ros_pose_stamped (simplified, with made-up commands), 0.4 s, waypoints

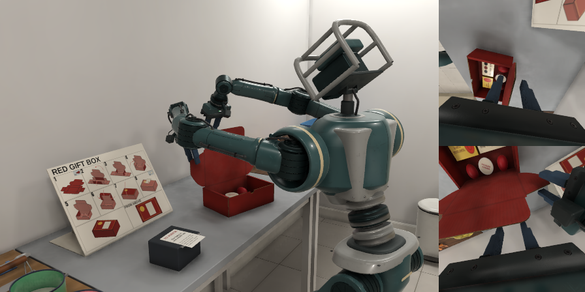R 614 55 1089, 45 -1 -89, 2 100 0, 36. L 596 154 986, -1 -28 -96, 100 -2 0, 36. Base. Camera -602 1022 1390, 75 -62 -23, -64 -76 -2
right_pose: {position: {x: 0.6136, y: 0.0547, z: 1.0894}, orientation: {x: 0.011, y: 0.973, z: -0.003, w: 0.232}}
right_gripper: {position: 0.0358}
left_pose: {position: {x: 0.5963, y: 0.1544, z: 0.9858}, orientation: {x: 0.708, y: 0.692, z: -0.101, w: 0.098}}
left_gripper: {position: 0.0361}
base: {forward: 0.0000, left: 0.0000, turn_left: 0.000}

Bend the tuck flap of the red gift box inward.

right_pose: {position: {x: 0.6139, y: 0.0550, z: 1.0854}, orientation: {x: 0.011, y: 0.973, z: -0.003, w: 0.232}}
left_pose: {position: {x: 0.5956, y: 0.1529, z: 0.9794}, orientation: {x: 0.707, y: 0.694, z: -0.100, w: 0.097}}
base: {forward: -0.0005, left: 0.0000, turn_left: 0.000}
